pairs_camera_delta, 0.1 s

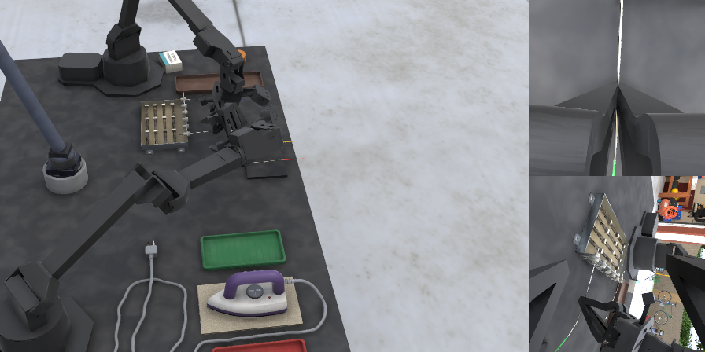R -129 -100 1663, -72 -9 68, -32 -84 -44, 66. L -122 -118 1825, -22 76 61, -14 -64 75, 0. Camera 1122, 2 -76 -64

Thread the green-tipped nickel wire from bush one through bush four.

R: position x=+0 y=+0 z=+0 | L: position x=+24 y=-3 z=+2 rotation rx=-0.2 ry=+0.0 rz=+0.1
